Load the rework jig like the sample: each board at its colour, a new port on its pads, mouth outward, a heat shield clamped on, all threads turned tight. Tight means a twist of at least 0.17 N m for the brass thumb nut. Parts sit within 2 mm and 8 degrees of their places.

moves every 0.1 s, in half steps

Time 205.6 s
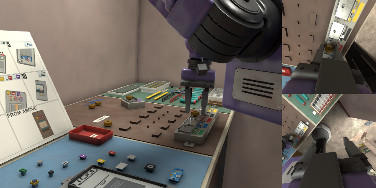C512 R612486480500600500586500550094e689461469 L545550433500600500598500479036e491445393

L500500500499342498500e565440496
L498500501499340498500
L498498501500340500500e577444493
L498498501500342500500
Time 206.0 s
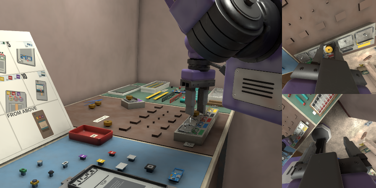C512 R612486480500600500586500550094e689461469 L545550433500600500585500552036e502435392

L500500500500342500500
L500500500500368500500e575462494
L498500501500414500500
L498500501500458500476
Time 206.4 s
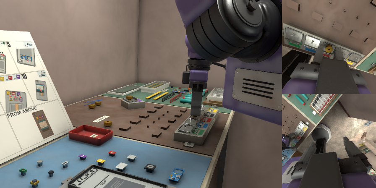C512 R612486480500600500586500550094e689461469 L545550433500600500521500598036e514429391

hold
hold
hold
hold
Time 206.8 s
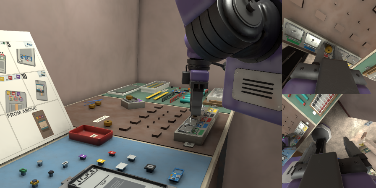C512 R612486480500600500586500550094e689461469 L545550433500600500510500600024e515429391

hold
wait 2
L502498499500526500500
L502500499500572500500
L502500499500616500500e429534506
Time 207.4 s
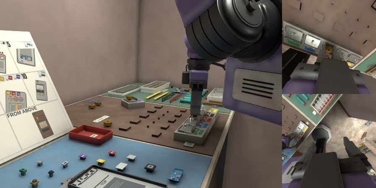C512 R612486480500600500586500550094e689462469 L545550433500600500522500598023e513429391

L502500499500644500500
L502500499499656498500e405556507
L501500497499658498500e409562506
L501500497499660498500
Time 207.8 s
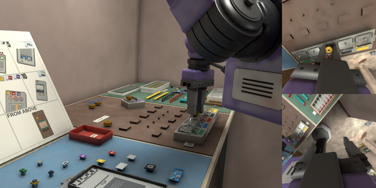C512 R612486480500600500586500550094e689461469 L545550433500600500585500552023e501437392

L501498497500660500500e420568502
L501498497500660500500
L499498498500660500500e436570501
L499498498500660500500
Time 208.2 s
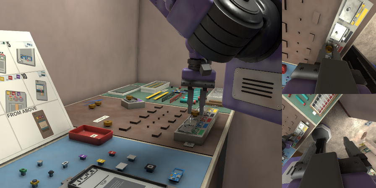C512 R612486480500600500586500550094e689461469 L545550433500600500595500468023e489447393

L499498498500660500500e448566499
L499498498500660500500
L499498498500660500500e459564498
L497498499500660500500
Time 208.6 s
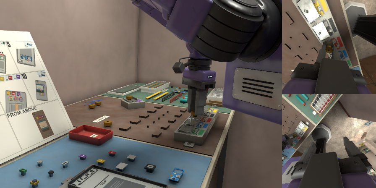C512 R612486480500600500586500550094e689461469 L546550433500600500536500407023e482457393

L497498499500660500500e467560497
L497498499500660500500
L497498499500658500500e477556498
L497498499500658500500
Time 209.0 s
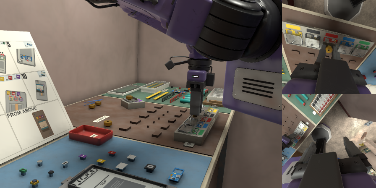C512 R612486480500600500586500550094e689461469 L546550433500600500452500412023e477466393

L497498499500658500500e480554496
L498498501500660500500
L498498501502660499500e485552496
L498498501502660499500
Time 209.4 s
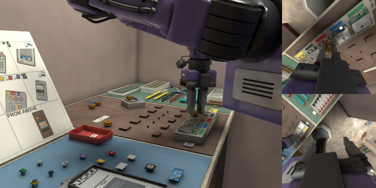C512 R612486480500600500586500550094e689461469 L545550432500600500402500481023e475474393

L498498501502658499500e486552494
L498498501502634499500
L498498501502586499500
hold
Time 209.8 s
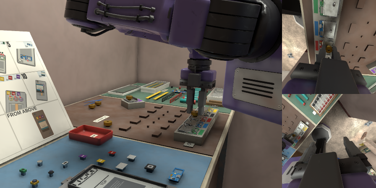C512 R612486480500600500586500550094e689461469 L545550432500600500415500553023e473481392

L500498500500516500500
hold
hold
hold
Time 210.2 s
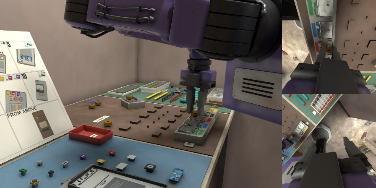C512 R612486480500600500586500550094e689461469 L545550432500600500419500559023e473481392

L500498500500498500513
hold
hold
L500500500500500500500
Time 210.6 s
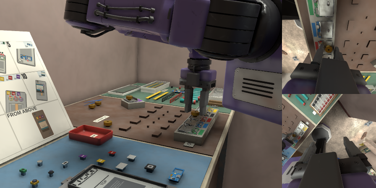C512 R612486480500600500586500550094e689461469 L545550433500600500418500558036e473481392

L500502500500494500500
L500500500500454500500
L500500500500408500500e505474502
L500500500500372500500
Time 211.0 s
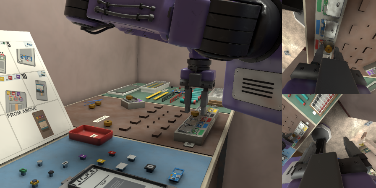C512 R612486480500600500586500550094e689461469 L545550433500600500406500533036e473479392

L500500500500356500500e510460502
L500500500500350500500
L500500500500348500500e513456503
L500498500500348500500
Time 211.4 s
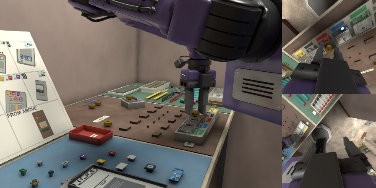C512 R612486480500600500586500550094e689461469 L545550433500600500411500454036e475472393

L500498500500348500500e516454501
L500498500500348500500
L500500500500346500500e521452501
L500500500500346500500
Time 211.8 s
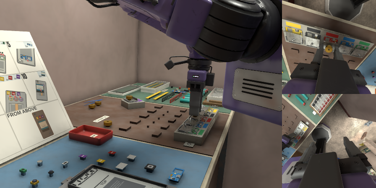C512 R612486480500600500586500550094e689462469 L545550433500600500475500403036e478464393

L500500500499348498500e525448501
L500500500499348498500e529446499
L500500500499348498500e531446500
L500500500500346500500e536446500
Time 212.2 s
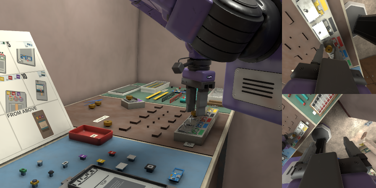C512 R612486480500600500586500550094e689461469 L545550433500600500546500411036e482456393

L500498500500348500500
L499498498498348501500e547442499
L499498498500348500500
L500500500500348500500e555442499
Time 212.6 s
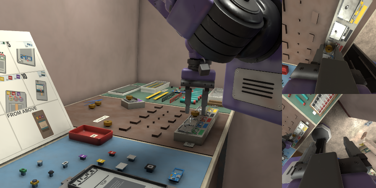C512 R612486480500600500586500550094e689461469 L545550433500600500599500485036e490446393

L500500500500354500500
L500500500500394500500
L498500501500438500476
hold
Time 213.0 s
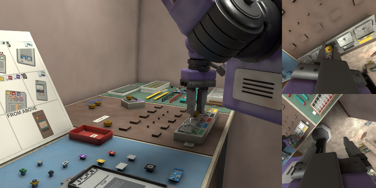C512 R612486480500600500586500550094e689461469 L545550433500600500592500540024e498439393

hold
hold
L498500501500508500500
L500500500500546500500e471522501
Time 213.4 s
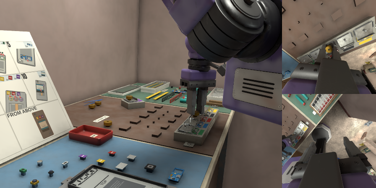C512 R612486480500600500586500550094e689461469 L545550433500600500592500540023e498438393

L500500500500592500500
L500500500500626500500e440554501
L500500500500642500500
L500500500500648500500e442562500
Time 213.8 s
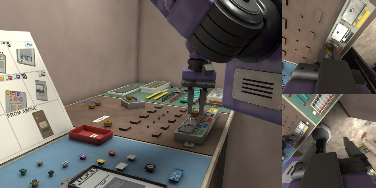C512 R612486480500600500586500550094e689461469 L545550433500600500597500476023e491445393

L500500500500648500500
L500500500500650500500e453562499
L500500500500650500500
L500500500500650500500e463558498
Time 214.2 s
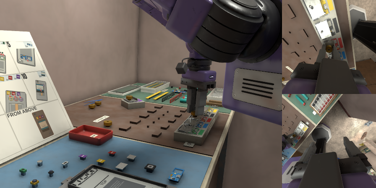C512 R612486480500600500586500550094e689462469 L545550433500600500548500413023e483455393

L500500500500648500500
L500500500500648500500e470556499
L500500500500648500500
L500500500500650500500e475554499
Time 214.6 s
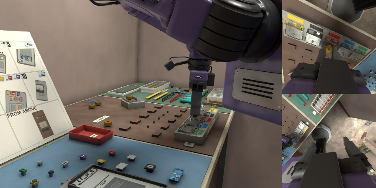C512 R612486480500600500586500550094e689461469 L545550433500600500470500405023e479463393

L500500500500650500500
L499500498500650500500e480550496
L499500498500650500500
L499500498500650500500e485550496
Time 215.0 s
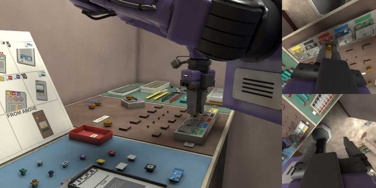C512 R612486480500600500586500550094e689461469 L545550433500600500409500458023e475471393

L499500498500650500500
L499500498500650500500e487550497
L499500498500642500500
L499500498500604500500
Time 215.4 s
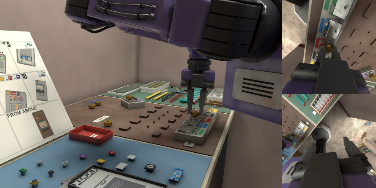C512 R612486480500600500586500550094e689461469 L545550433500600500406500535023e473478392

L499500498500560500500
hold
hold
hold
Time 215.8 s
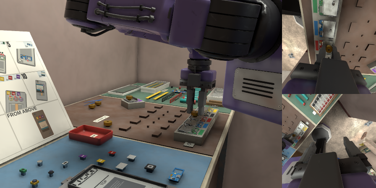C512 R612486480500600500586500550094e689461469 L545550433500600500413500550023e473480392

hold
L499500498500502500513
hold
hold
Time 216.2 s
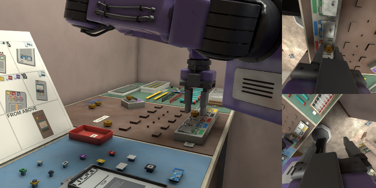C512 R612486480500600500586500550094e689461469 L545550433500600500414500551036e473480392

hold
L500492500
L500480500500498500500
L493468504500488500500e497484490
L479464508500472500500e495480480
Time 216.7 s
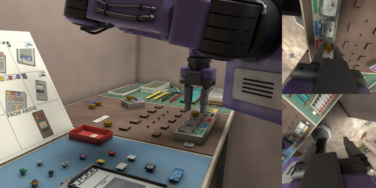C512 R612486480500600500586500550094e689461469 L545548433500600500413500550036e473479392

L452470520500452500500e490482467
L419482534500430500500e481486449
L391492546500406500500e476492438
L374496552500386500500e482492442
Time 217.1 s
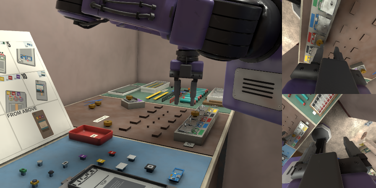C512 R612486480500600500586500550094e689461469 L537544436500600500403500525036e470476385

L370500554498372501500e486488451
L372500553498366501500e492486462
L377500553500362500500e495488471
L380498551501362502500e496488479
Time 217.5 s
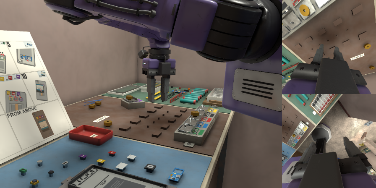C512 R612486480500600500586500550094e689462469 L515544446501600499414500449036e468475378

L381498549501362502500e501484488
L381500549501362502500e504484498
L381500549500360500500e505486506
L379500552500360500500e507488514
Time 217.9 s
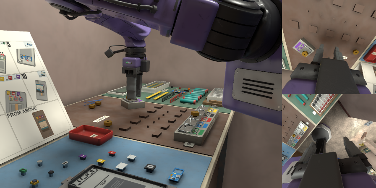C512 R612486480500600500586500550094e689461469 L496544454501600500473500404036e468473376

L374500552498362501500e510488524
L367498556499364503500e513490534
L367498556501376502500e514496546
L373500555501392502500e517500547
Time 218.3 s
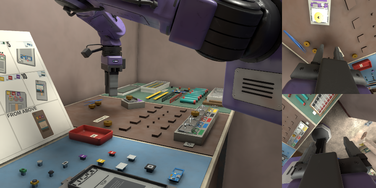C512 R612486480500600500586500550094e689461469 L475544463501600499546499411036e470471381

L393512545501416502500e515512548
L420530533501444502500
L450546521501468502500
L474550511
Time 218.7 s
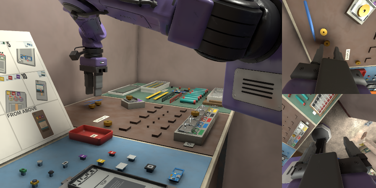C512 R612486480500600500586500550094e689462469 L461547469501600500576499435036e472473388

L491544504
L498530501
L500518500
L501510502
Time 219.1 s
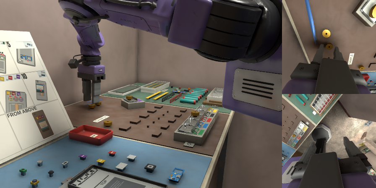C512 R612486480500600500586500550094e689462469 L460553469500600500577500437036e472476389

hold
hold
hold
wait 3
L501506497
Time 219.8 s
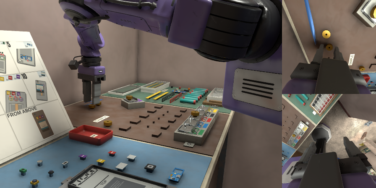C512 R612486480500600500586500550094e689462469 L460554470500600500577500437036e473476390

L501514497
L501518497
L502518499500498500500
L502514499
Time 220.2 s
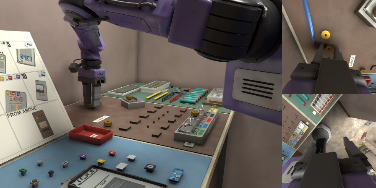C512 R612486480500600500586500550094e689462469 L460557469500600500578500437036e472477390

L502510499
L502506499
L502502499500500500476
hold
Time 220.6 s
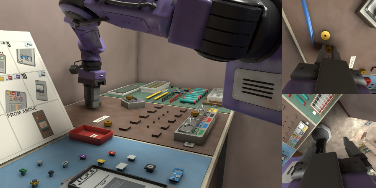C512 R612486480500600500586500550094e689462469 L460558469500600500578500437023e472477390

L500500500
hold
L500498500
L500488500500498500500
L500472500500494500500
L502446499500484500500
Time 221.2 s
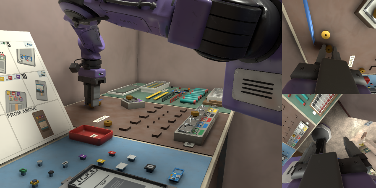C512 R612486480500600500586500550094e689462469 L460555469500600500579500439023e472477390

L506428499500472500500e503466487
L522426495500460500500e503460483
L546438488499450498500e504458480
L575462480499438498500e504454478
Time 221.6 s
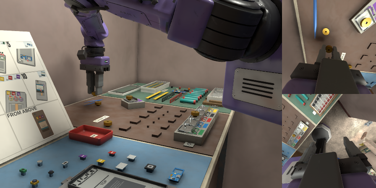C512 R612486480500600500586500550094e689461469 L463545469500600500589500454023e473471387

L603480473499428498500e509448478
L625492468499416498500e513446482
L637498465499408498500e521440489
L640500463499400498500e529438499
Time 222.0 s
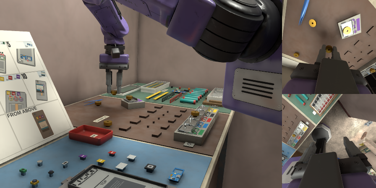C512 R612486480500600500586500550094e689461469 L483543464500600501600500501023e475462384

L642500462499396498500e539432507
L642500462499394498500e548430516
L642500462499394498500e560428521
L642500462499394498500e570426528
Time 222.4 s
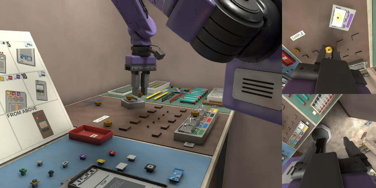C512 R612486480500600500586500550094e689461469 L506543458500600501583500556023e482451386

L642500462499396498500e583426532
L642500462499400498500e593428534
L640500463499406498500e602432534
L641500465499414498500e607440531
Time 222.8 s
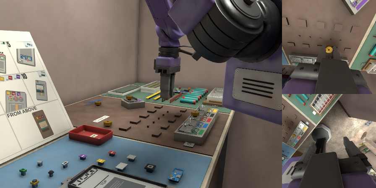C512 R612486480500600500586500550094e689461469 L528543452500600500542500591023e496439391

L637502465499422498500e610448527
L625504468500436500500e602460525
L605506472500450500500
L575512480500468500500
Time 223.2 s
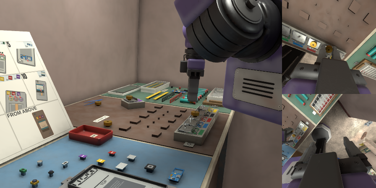C512 R612486480500600500586500550094e689461469 L547543447499600500509500600023e512432395

L547518487499482498500
L524518495
L511514499
L504508500
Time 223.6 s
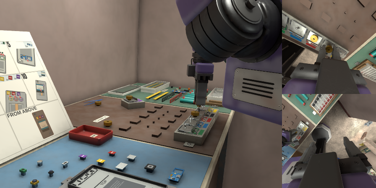C512 R612486480500600500586500550094e689461469 L551546446500600499504501600023e518431397

hold
L500502500
hold
hold
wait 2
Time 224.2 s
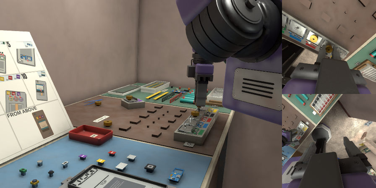C512 R612486480500600500586500550094e689461469 L551547446500600500504500600023e518432398

L500506500
L500512500
L500516500
L500516500
